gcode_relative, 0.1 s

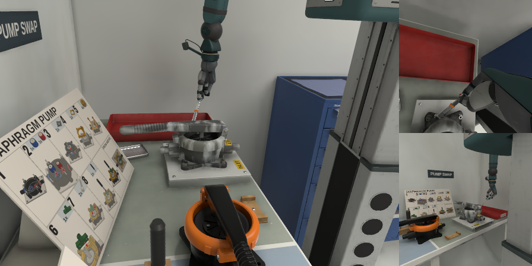R 423 -217 187, 27 54 -80, -36 -72 -60, 0, tips 18 44 122, 17 52 124, 6 45 63. Base. Camera 455 800 478, -3 -92 -39, -100 2 4

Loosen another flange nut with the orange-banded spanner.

G91 G1 X2.2 Y-1.7 Z-0.1 A0.0 B0.0 C-1.3 S0.0
